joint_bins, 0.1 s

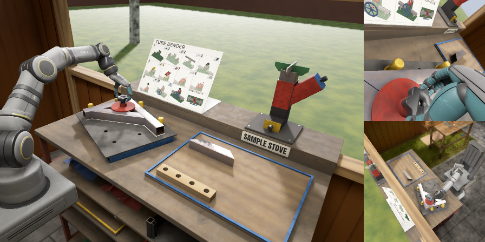R joints -38 49 -34 53 -6 82 88, 582 118 127, -3 9 -100, 30 -95 -10, 42, tips 12 11 104, 18 66 105, 3 66 105. Torso joints 458. Base. Camera -133 -716 604, 72 50 -48, 59 -81 4

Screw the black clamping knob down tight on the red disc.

132 134 128 117 130 137 133 88 129 128 128 128 129 128 128 128 128 128 128 128 128
